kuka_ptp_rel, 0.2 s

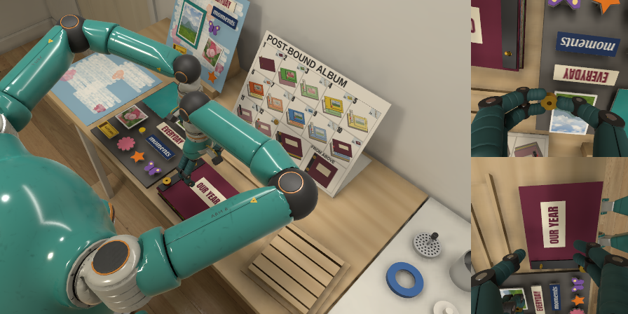R joints 117 56 -77 117 99 -86 -88, 425 -75 99, 1 0 -100, -99 11 -1, 74, tips 0 -46 146, 12 45 146, -12 45 147. L joints 120 48 -87 93 -79 81 158, 519 57 72, -1 0 -100, 3 100 0, 12, tips 0 17 129, 12 -12 130, -12 -12 131. Torso joints 388. Base. Camera 8 -556 963, 46 41 -79, 67 -75 1

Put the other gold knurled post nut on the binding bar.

R: GRIP(74.9)
L: GRIP(0.0)
SET_base({forward -14.4, left -26.4, turn_left 0.08})
